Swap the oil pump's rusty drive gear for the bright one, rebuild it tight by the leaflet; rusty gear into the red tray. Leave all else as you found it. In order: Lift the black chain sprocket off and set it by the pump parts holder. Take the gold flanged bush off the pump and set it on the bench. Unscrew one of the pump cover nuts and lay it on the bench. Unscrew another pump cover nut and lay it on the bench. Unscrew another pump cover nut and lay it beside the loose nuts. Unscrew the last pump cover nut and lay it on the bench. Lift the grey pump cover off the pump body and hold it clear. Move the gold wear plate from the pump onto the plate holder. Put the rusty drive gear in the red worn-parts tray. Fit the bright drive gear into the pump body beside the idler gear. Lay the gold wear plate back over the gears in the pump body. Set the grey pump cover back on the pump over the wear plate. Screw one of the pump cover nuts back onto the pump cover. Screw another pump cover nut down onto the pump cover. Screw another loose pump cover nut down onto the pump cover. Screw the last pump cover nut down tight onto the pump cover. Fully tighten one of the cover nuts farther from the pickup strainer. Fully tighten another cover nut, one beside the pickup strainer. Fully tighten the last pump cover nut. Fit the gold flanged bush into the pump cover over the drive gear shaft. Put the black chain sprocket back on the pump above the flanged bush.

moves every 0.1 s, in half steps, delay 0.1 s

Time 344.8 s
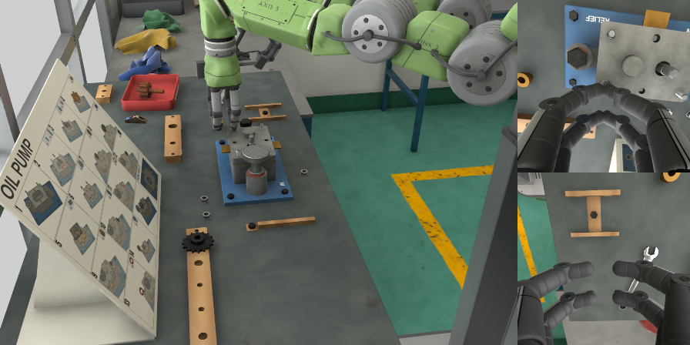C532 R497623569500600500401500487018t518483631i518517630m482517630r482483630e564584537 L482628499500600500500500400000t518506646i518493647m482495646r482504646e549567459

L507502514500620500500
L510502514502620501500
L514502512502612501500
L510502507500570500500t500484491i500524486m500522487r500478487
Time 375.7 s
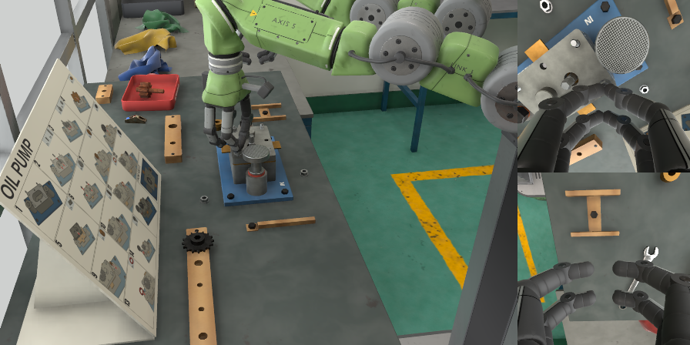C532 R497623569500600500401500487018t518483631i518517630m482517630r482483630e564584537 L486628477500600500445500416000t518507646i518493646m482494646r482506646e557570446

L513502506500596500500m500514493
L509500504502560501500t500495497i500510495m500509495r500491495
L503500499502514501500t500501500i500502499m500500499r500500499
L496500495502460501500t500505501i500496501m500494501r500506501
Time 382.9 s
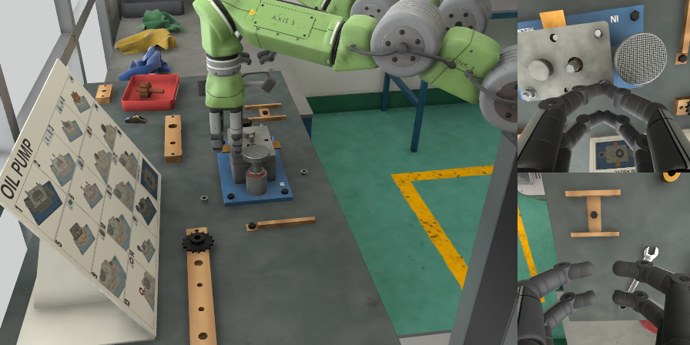C532 R497623569500600500401500487018t518483631i518517630m482517630r482483630e564584537 L485628475500600500495500400000t518506646i518493646m482495646r482505646e557566445

L508502513500602500500
L511502512502606501500
L514502512502606501500
L514502507500598500500i500531481m500529482r500471481
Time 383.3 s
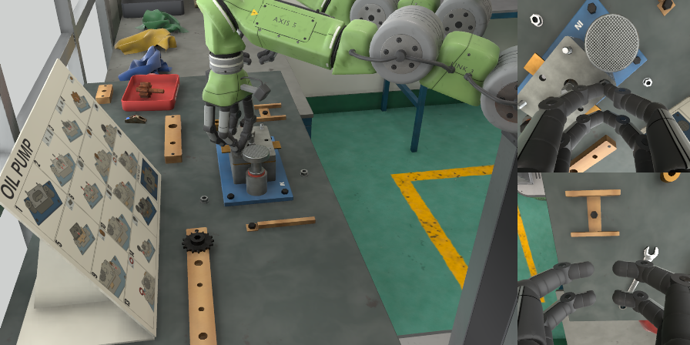C532 R497623569500600500401500487018t518483631i518517630m482517630r482483630e564584537 L487628478500600500424500435000t518506646i518493646m482495646r482505646e557571446

L509502504500560500500t500485492i500524487m500521488r500478487
L504500501500514500500t500497497i500508496m500506497r500494496
L498500496502462501500t500505500i500497500m500495501r500506500
L491500492502422501500t500506500i500495500m500493501r500507500
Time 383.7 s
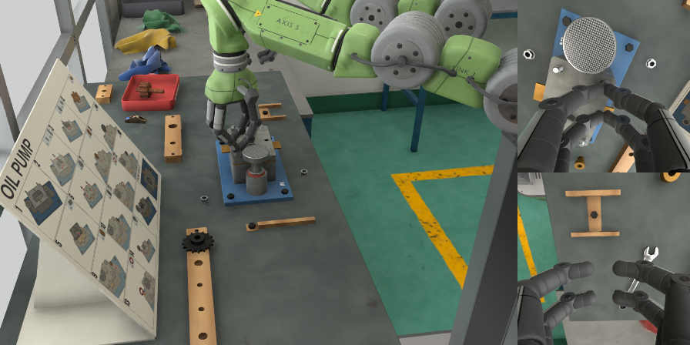C532 R497623569500600500401500487018t518483631i518517630m482517630r482483630e564584537 L488628479500600500416500446000t518507646i518493646m482494646r482506646e558571446

L490498486502402501500t500506501i500494501
L494498484500398500500t500500501i500501501m500503500r500498501
L497500483500398500500t500496500i500504500m500505500
L498500484499404502500i500505500
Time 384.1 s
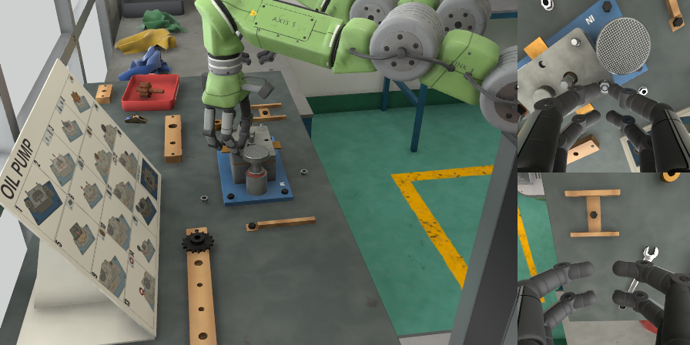C532 R497623569500600500401500487018t518483631i518517630m482517630r482483630e564584537 L486628476500600500474500403004t518510647i518490647m482492647r482509647e557567445

L502500489499442502500t500495500i500501500m500504500r500495500
L504502498500488500500t500497500i500501500m500501500r500498500
L504502505500542500500t500492497i500513494m500513494r500486494
L505502511500582500500t500484491i500526486m500525485r500474485
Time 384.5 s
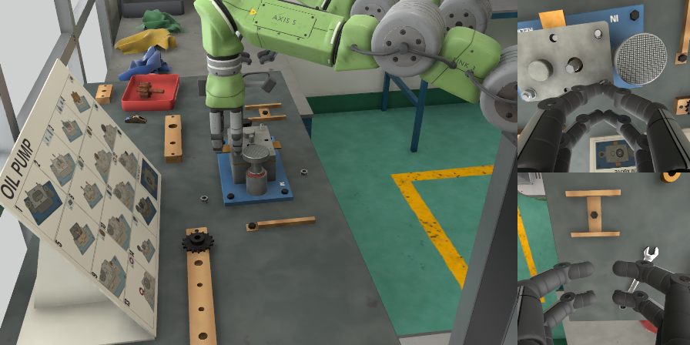C532 R497623569500600500401500487018t518483631i518517630m482517630r482483630e564584537 L485628475500600499495499400000t518506647i518491647m482493647r482507648e557566445

L508502513500602500500t500479487i500533480m500533479r500467478
L511502512500606500500
L512502511500606500500m500531480
L513502509500598500500i500531480r500469480
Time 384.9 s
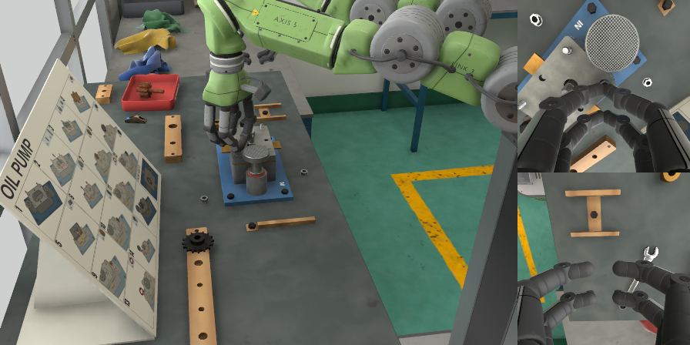C532 R497623569500600500401500487018t518483631i518517630m482517630r482483630e564584537 L487628478500600499431500428000t518506646i518493647m482495646r482505646e557569446

L509502504500562500500t501485491i500524486m500522487r500477486
L503500499502516501500t501496497i500508495m500506496r500493495
L496500495502462501500t501505500i500497500m500494500r500505500
L491500492502420501500t500506500i500495500m500493500r500507500
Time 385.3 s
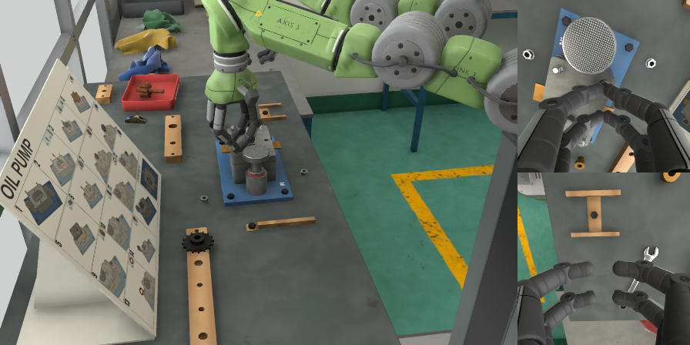C532 R497623569500600500401500487018t518483631i518517630m482517630r482483630e564584537 L488628479500600500412500452000t518506646i518493646m482494646r482506646e558572447

L492498487500402500500t500506501i500494501m500494501
L493498486500400500500t500499501i500501501m500502501r500498501
L497498483502398501500
L500500483500404500500t500495500i500505500r500495500
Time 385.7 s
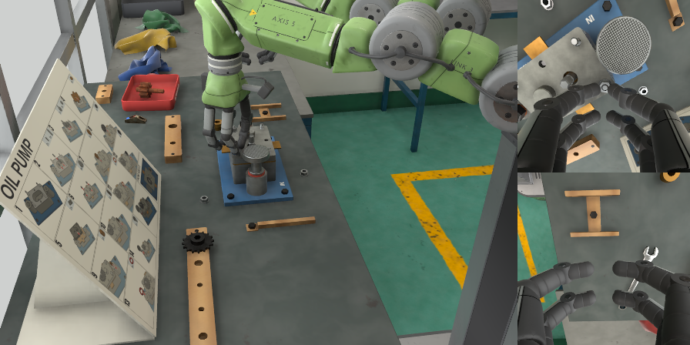C532 R497623569500600500401500487018t518483631i518517630m482517630r482483630e564584537 L485628476500600500474500403004t518510647i518490647m482491647r482509647e557567445

L502502489500442500500t500495500i500501500m500505500r500495500
L504502498500488500500t500496498i500508497m500507497r500493497
L504502505500542500500t500488494i500520490m500519490r500480490
L507502512500582500500t500481489i500531482m500529482r500470481
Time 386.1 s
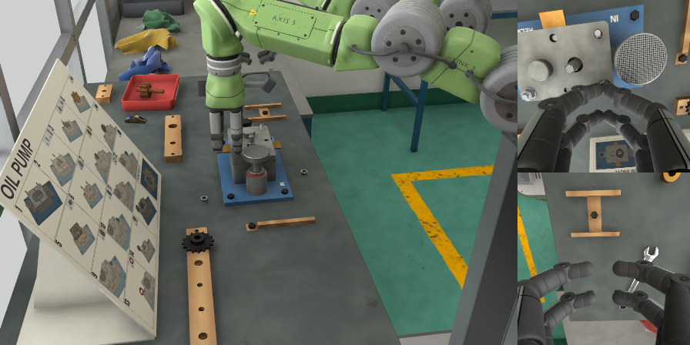C532 R497623569500600500401500487018t518483631i518517630m482517630r482483630e564584537 L485628475500600500488500401000t518507646i518493646m482494646r482506647e557567445

L508502513500602500500t500478488i500532480m500531480r500468479
L511502512500606500500
L512502511500604500500
L513502509502598501500m500530481r500470480
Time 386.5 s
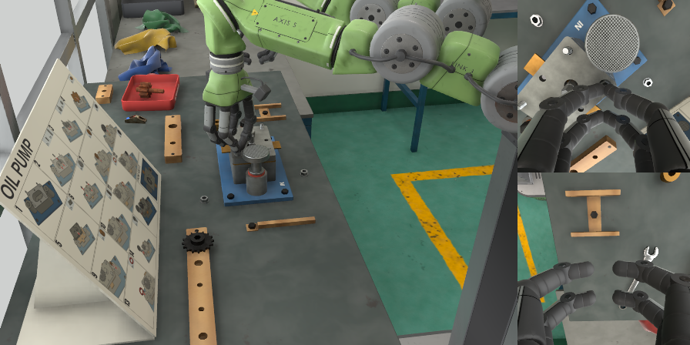C532 R497623569500600500401500487018t518483631i518517630m482517630r482483630e564584537 L487628478500600499431500428000t518506646i518493646m482495646r482505646e557569446

L509502504502562501500t500485491i500524486m500522487r500477486
L503500499500514500500t500496497i500508495m500506496r500494495
L496500495500460500500t500505500i500496500m500494500r500506500
L491500492502422501500t501506500i500494500m500493500r500507500
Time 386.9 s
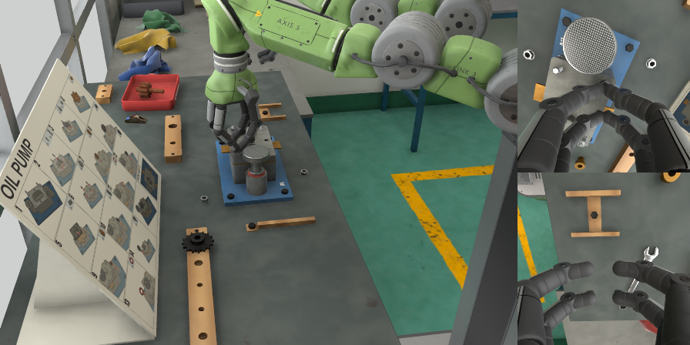C532 R497623569500600500401500487018t518483631i518517630m482517630r482483630e564584537 L488628478500600499416500445000t518507645i518493646m482494645r482506646e558571446

L491498489502402501500t501506501i500494501m500494501
L494498484500398500500t500499501i500501501m500501501r500498501
L497498483500398500500
L500500483499404502500t500496500i500505500m500504500
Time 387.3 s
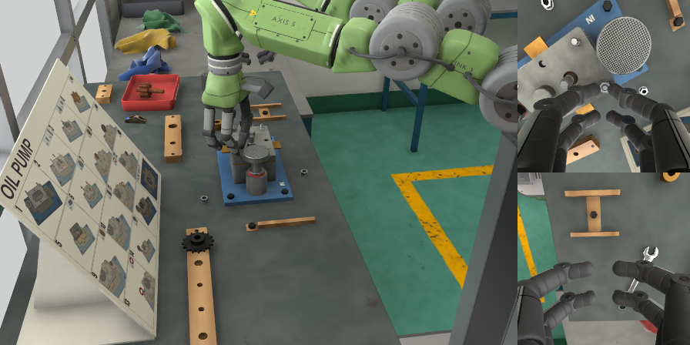C532 R497623569500600500401500487018t518483631i518517630m482517630r482483630e564584537 L485628476500600500474500403004t518510647i518490647m482491647r482509647e557567445

L502500489499440502500t500495500i500501500m500505500r500495500
L503502495500478500500t500496499i500506498m500505498r500495498
Lt500488495i500519491m500517492r500482491
Lt500481490i500530483m500528483r500471483
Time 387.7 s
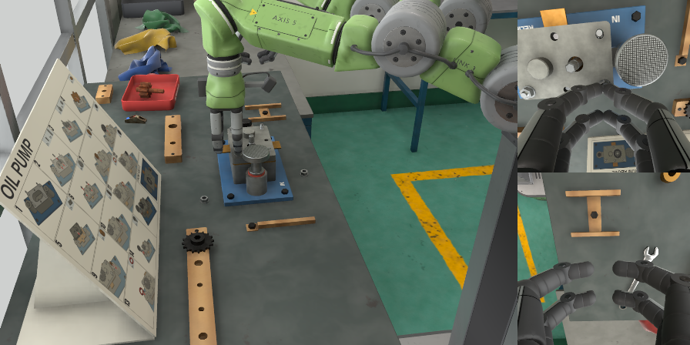C532 R497623569500600500401500487018t518483631i518517630m482517630r482483630e564584537 L485628475500600500502500400000t518506646i518492647m482493647r482506647e557566445

Lt500479487i500532480m500531480r500469480
L503502499500504500500
L503502499500512500500m500530481
L504502505500546500500
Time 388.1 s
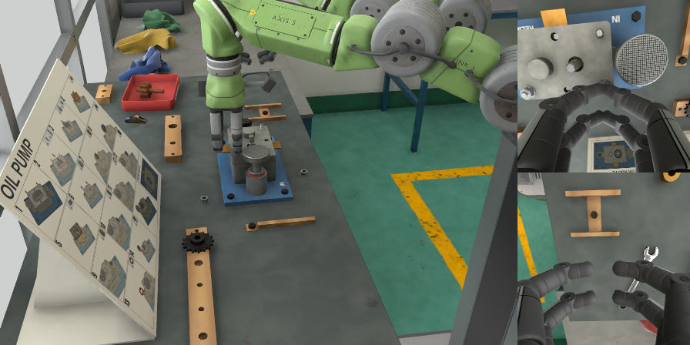C532 R497623569500600500401500487018t518483631i518517630m482517630r482483630e564584537 L485628475500600500499500400000t518506646i518493646m482495646r482504646e557566445

L505502511500582500500
L508502513500602500500
L511502512502606501500
L512502511502606501500
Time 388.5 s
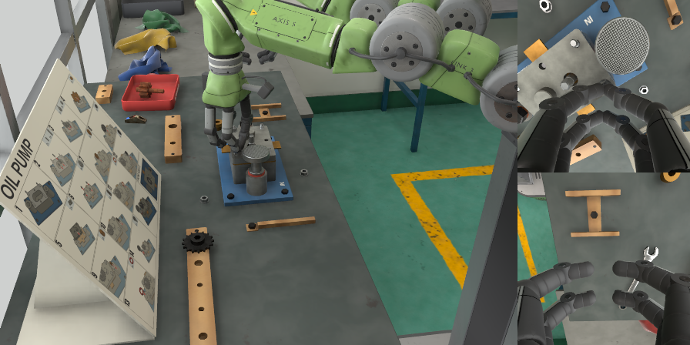C532 R497623569500600500401500487018t518483631i518517630m482517630r482483630e564584537 L487628477500600500438500422000t518506646i518493646m482495646r482504646e557570446

L513502509500598500500
L509502504500562500500t500485491i500524486m500522487r500478487
L504500501500516500500t500496497i500508495m500506496r500494496
L496500495502462501500t500505500i500497500m500495500r500506500
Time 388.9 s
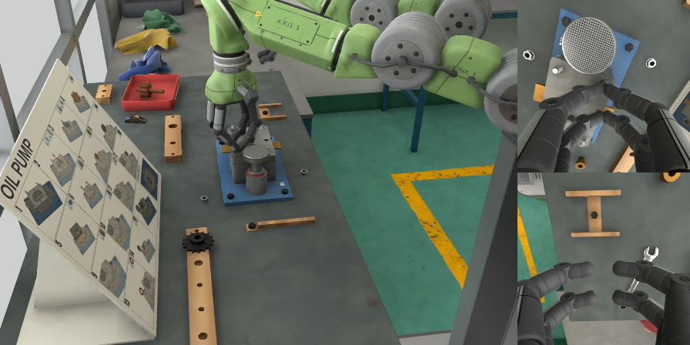C532 R497623569500600500401500487018t518483631i518517630m482517630r482483630e564584537 L488628479500600499411500455000t518507646i518493646m482494646r482505646e558572447

L491500492502420501500t500506501i500494501m500494501r500507501
L492498487500402500500i500494501r500506501
L493498486500398500500t500499501i500501501m500501501r500498501
L497500483499398502500t500495500i500505500m500504500
